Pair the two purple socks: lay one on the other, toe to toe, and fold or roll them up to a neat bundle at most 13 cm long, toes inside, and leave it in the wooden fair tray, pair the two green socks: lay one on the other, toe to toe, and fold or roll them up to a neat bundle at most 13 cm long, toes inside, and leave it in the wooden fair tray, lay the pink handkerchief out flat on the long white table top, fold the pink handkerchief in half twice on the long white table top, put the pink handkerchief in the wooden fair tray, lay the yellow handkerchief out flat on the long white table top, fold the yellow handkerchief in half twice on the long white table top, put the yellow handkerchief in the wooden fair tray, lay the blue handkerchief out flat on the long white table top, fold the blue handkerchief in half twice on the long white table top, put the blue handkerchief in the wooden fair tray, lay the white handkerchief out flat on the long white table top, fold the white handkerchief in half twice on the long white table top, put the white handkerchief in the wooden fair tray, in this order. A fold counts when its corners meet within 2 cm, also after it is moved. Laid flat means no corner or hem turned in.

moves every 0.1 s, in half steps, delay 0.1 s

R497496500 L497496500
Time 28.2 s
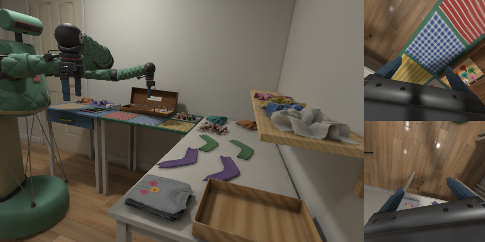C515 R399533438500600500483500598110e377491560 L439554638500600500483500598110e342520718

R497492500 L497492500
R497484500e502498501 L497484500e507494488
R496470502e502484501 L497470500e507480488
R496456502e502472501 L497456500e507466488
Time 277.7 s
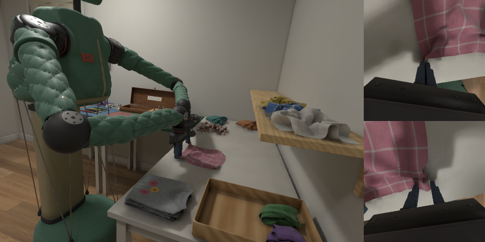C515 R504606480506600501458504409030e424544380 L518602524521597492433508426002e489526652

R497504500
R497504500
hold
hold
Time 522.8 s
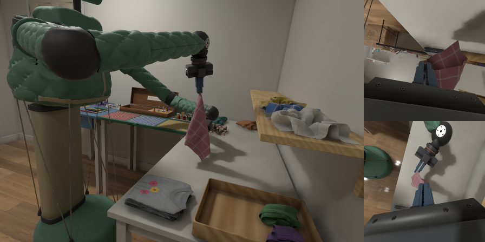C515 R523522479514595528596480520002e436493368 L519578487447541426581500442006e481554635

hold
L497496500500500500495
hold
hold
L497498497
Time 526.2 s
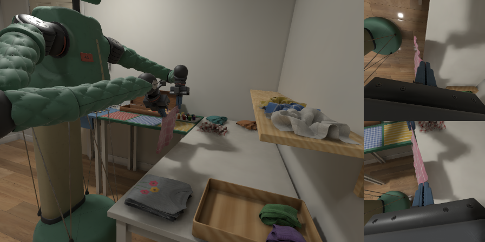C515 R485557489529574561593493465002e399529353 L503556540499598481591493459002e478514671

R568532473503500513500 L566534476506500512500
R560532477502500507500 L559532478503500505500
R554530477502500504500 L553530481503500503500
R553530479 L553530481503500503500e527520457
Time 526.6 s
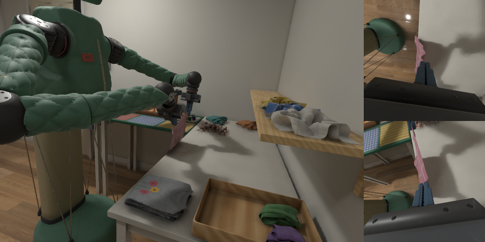C515 R498564485523574563594502465002e402530356 L516564536491598485591502458002e482518664

R556530478500500503500 L553532481502500504500e528516456
R556532478501500506500 L553532481
R556532478 L553534481502498504500
R552530480500500503500 L551532482
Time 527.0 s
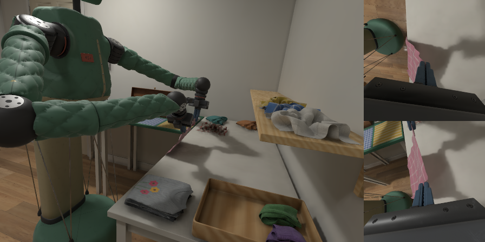C515 R511572480520574564594506465002e407534360 L529572531488598486591505458002e488522655

R553528479500502503500e532506524 L551530482502500501500
R552528480500502503500 L551528482502500501500
R553528479500500503500 L553528481502500501500
R553530479 L552528480502500501500
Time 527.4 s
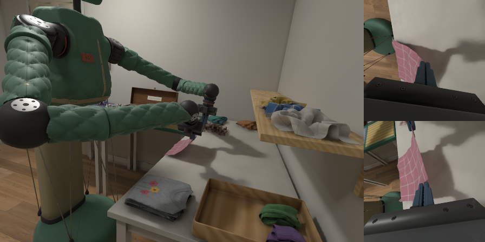C515 R523579476518574565593508465002e413535364 L540579527485598487591508458002e492526646

R553530479 L552528480
R550528479499500502500 L551528482502500501500
R548526482500500503500 L549528483
R545524482 L545524485
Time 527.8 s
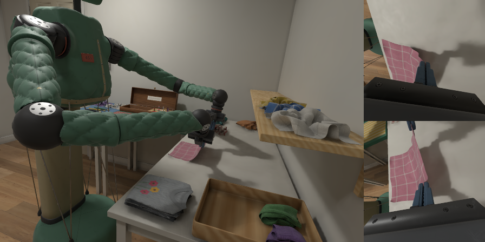C515 R534586472517574565593509465002e418537370 L552586523483598488590510458002e496528638

R527516489 L529514490
R511504493
L498496499
hold
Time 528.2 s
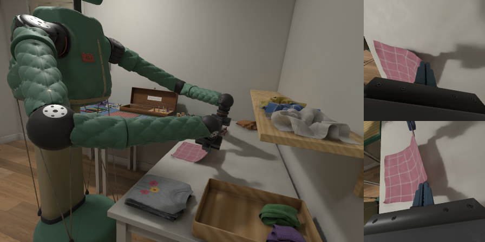C515 R540589471517574565593510465002e420538372 L557589522484598488590510458002e497529635

hold
R497498497
R496496499 L496494499
R481484505496500489500 L483482505495500491500
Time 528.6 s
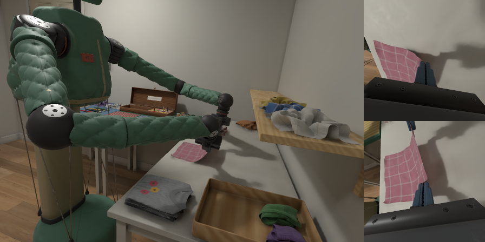C515 R540589471517574565593510465002e420538372 L557589522484598488590510458002e497529634

R466470511490500477500 L467468512489498478500
R453466514488502470500 L456466516487498472500
R453472516488502470500 L455474515487500472500
R455488515490500474500 L456486513487502474500
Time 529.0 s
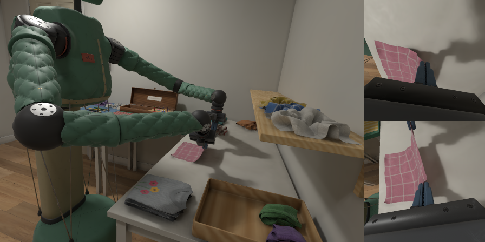C515 R533584473530574560593492464002e413536365 L551584524499598481591493459002e490528648

R457498515492500478500 L459496513486502476500
R456502513494500479500 L457502515485504477500
R455504515492500478500 L456502516485504477500
R452504515492500478500 L453502516485504477500e461498548
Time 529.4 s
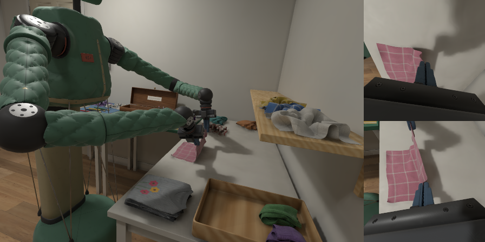C515 R524584476541572556590475465002e405538362 L542584527515595471587474459002e482528660

R451504517492500478500 L449504515485504477500e461496548
R448512517490500477500 L449512515485506477500
R446522516490500474500 L448522517483506476500
R445532517490500474500 L445532520483508476500
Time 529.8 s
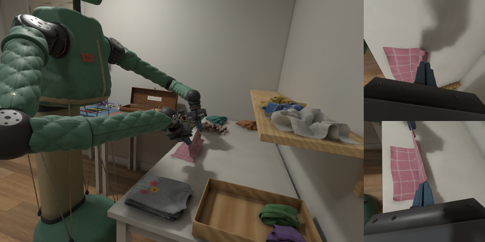C515 R516586480551568552586460467002e399543361 L534586530527589462581458460002e475527669

R444538519490500474500 L444540519483508476500
R462528513494500482500e464534510 L462528513490504484500
R483512502
R498500496
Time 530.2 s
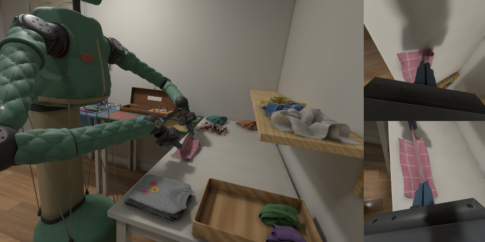C515 R505593484562562548578445470002e388553362 L524593534538579452572442461002e464528678

hold
hold
R485512503497500495500 L483514505497504495500
R474530507494500488500 L472530509493506489500
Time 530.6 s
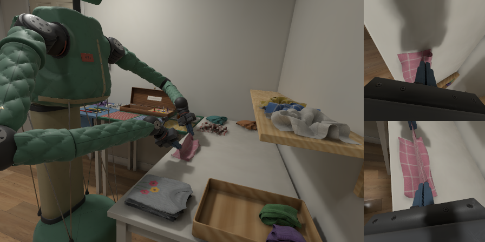C515 R505593483562562548578445470002e388552362 L524593533538579452572442461002e463528678

R468540508494500485500 L468540510491506485500e473514514
R471538507494500488500 L471538510493504487500
R482522503496502492500 L482526506496502492500
L493510502498502496500
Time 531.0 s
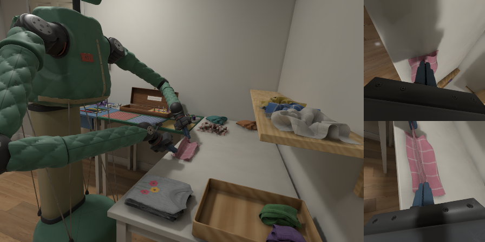C515 R500601486568557546572436473002e379561366 L518602536543573446565434462002e457531681

R500500497
hold
hold
hold
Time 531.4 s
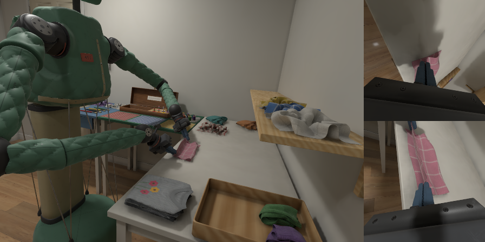C515 R500602485568557546572436473002e379561366 L518602535543572446564433462002e457531682

R508480496500500500500 L508478496502498501500
R521466494 L519462492502496501500
R525464492 L522462492503496503500
R521474494500500503500 L521472494503496503500
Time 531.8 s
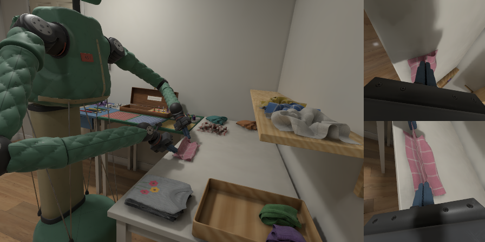C515 R503598485568557546572436473002e382559365 L521598535544573447565434463002e459530680

R513486497 L514482496
R508492499 L510490498502496501500
R503506500498500496500e509500505 L506504499498498499500
R500516500498500493500 L503516500497500495500
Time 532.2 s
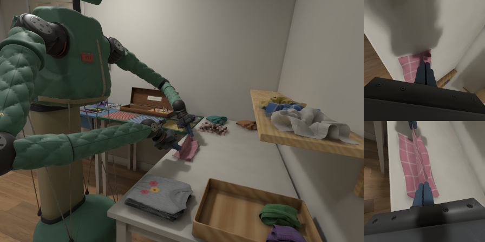C515 R506596484567558546573437473002e385557365 L524595534543574449567435463002e460530679

R497522500498500493500 L499522502497502495500e498512496
R493518502 L492520501498502496500e500508497
R487516503500500497500e486520511 L487518503498504496500
R483514502500500497500e479524514 L482516503498504496500
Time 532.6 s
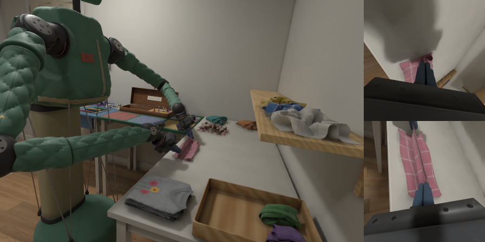C515 R505600485569556545570434474002e382561367 L524600534545572447564433464002e459532680

R486508502 L486510504
L493500502500502500500
hold
L498498499
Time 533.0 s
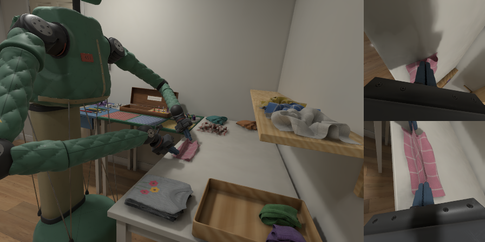C515 R503602485570555545570433474002e380563368 L522602535545571446563432463002e458532680

hold
hold
hold
R503470497505500507500 L504468498505498507500
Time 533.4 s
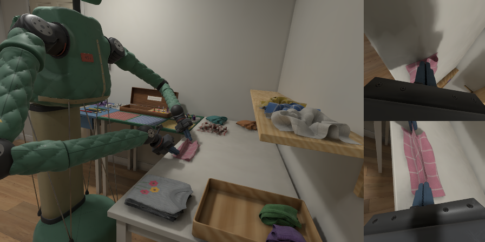C515 R504602485570555545570433474002e380563368 L522602535544571446563432463002e458532680

R508442493509498515500 L511440493510496513500
R515434491511498519500 L518430491512496517500
R518446491511498519500 L518444491511496519500e543478475
R522456489512496517500 L520454491511496519500e544482471
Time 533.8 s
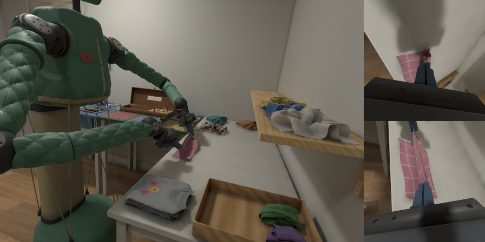C515 R507591484563560550577444470002e387554363 L526591534537580452572443460002e465527678

R526460487512496517500 L523460488512496517500e546490465
R530468485512498517500 L526466487513496518500
R531472487512498517500 L530470488513494518500
R537478486512496517500e547456496 L534478486513494518500
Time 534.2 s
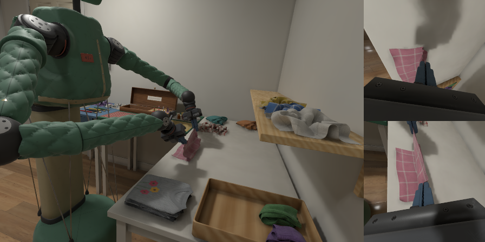C515 R513585482554562557584457468002e395544360 L532584531528588461580456459002e473525671

R544484484513496518500e548458501 L539486483513496518500
R557494477514498521500e552468509 L553496479515496520500
R567504474514500524500e556482520 L563502476518494522500
R563504476514500524500 L560506477517494524500
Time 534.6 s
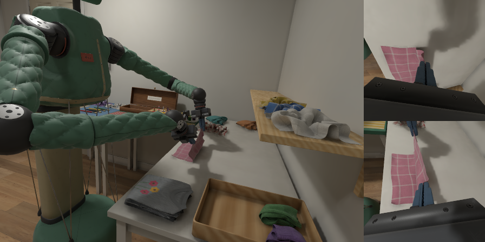C515 R525584477543564564590473466002e405537361 L543584527515595471587473458002e483526659

R549504481514498521500 L545504482515494520500
R513502493505498504500 L512502494505498504500
R477498507497500485500 L478496505491502485500
R447494519490502474500 L452494518483506476500
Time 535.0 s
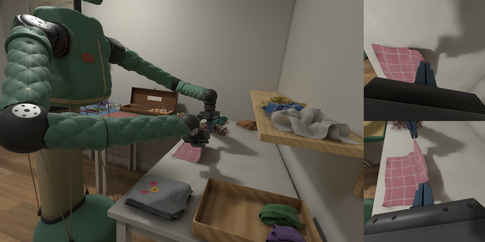C515 R530585476540563567591478466002e407537362 L547585526511596475588478458002e486527654

R437494521489500473500 L442494520482506475500
R444502519492500475500 L449502518485506477500
R455514515494500479500 L459512513487506482500
R460520514494500479500 L463520511488504483500
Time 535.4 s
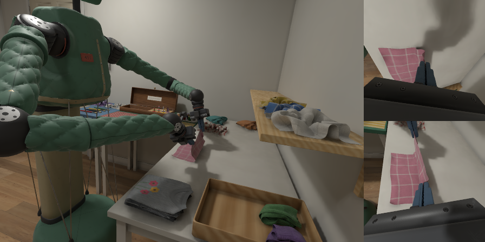C515 R518586480551559562586460467002e398541360 L536586530526589463581459458002e476527667

R463522514492500481500 L463522511487504482500e465504534
R460526514492500481500 L462524513487504482500e462506534
R460528514492500481500 L462526513487506482500e463508530
R462530513494500482500 L463532511488506480500e464512525
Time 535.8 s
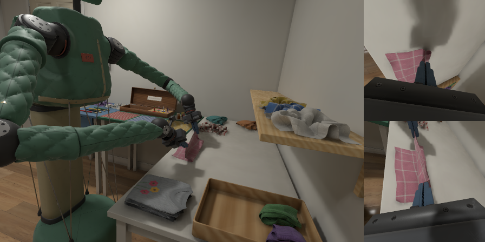C515 R511591483559555559579447470002e389550361 L529591532535582454574446460002e468527675

R462536513495500483500 L463538511488504480500
R464542512495500483500 L466546511489504481500
R468542510494500485500 L470546509491504482500
R479528506496500489500 L481528505494504488500
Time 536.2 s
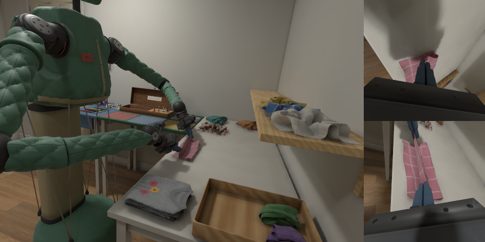C515 R505599485564550558573438472002e382557364 L523600534543574448565435462002e461530679

L492508501
hold
hold
hold
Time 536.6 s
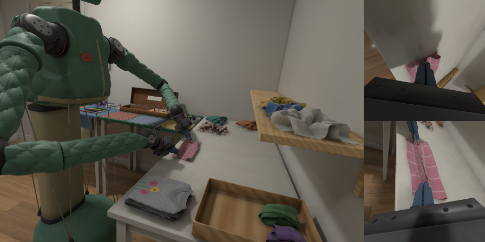C515 R503601486566548557571435473002e378562366 L522602535545571446562432462002e458532680

hold
L497496500
hold
hold
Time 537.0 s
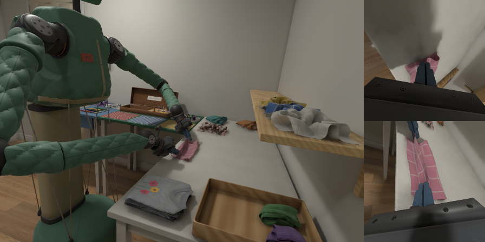C515 R503601486566549557571435473002e378562366 L522602535545571446563432462002e457532680

hold
hold
R497496497496506505500e509502505 L498496499
R497496497490510510500 L498494499497500500500
R497496497486512511500
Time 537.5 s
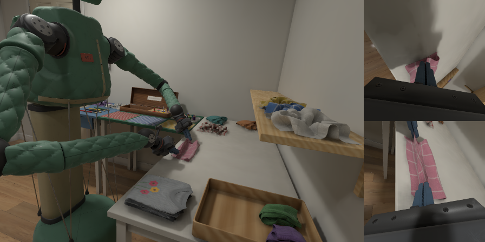C515 R503601486566553553573437473002e378562367 L522602535545571445563432463002e457532681

R495498496488512511510 L497496500500500500510
R497498497492510509507 L497496500500500500507
R497498497495506506512 L497496500500500500512
R497500497498504506500
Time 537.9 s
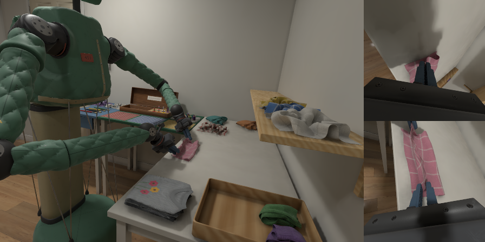C515 R503601485565561545575440472008e380564369 L522602535545571445563432463014e457532681

R495500496498502506507 L496498502
R491498498498502506500 L489498504
R484498500497502503500 L484496507
R473498501497504503500 L474496510502500501500
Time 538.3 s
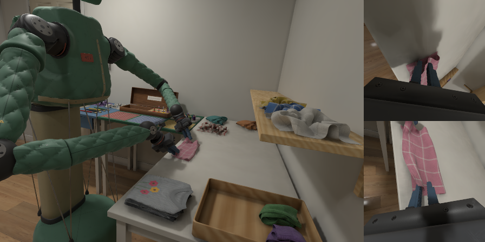C515 R501602485564564543577443471015e380564369 L520602536545571445563432463014e456531682

R466498501497504503500 L469496513502500501503
R463498501497502503503 L466496514e476510511
R465498502497502503500 L465496515500500500504e469516513
R470498502497502503500 L472498513e477510510
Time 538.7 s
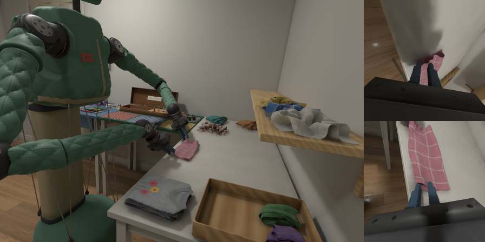C515 R494602485563566540577444471018e376565369 L514602539544571446564432463018e451532685

R479498501496504505500 L483496512502500501500
R488498498498512509500 L491494508505506504500
R494496498500522513503 L497494507506512505500
R496492499502526514500 L499490507509516505500
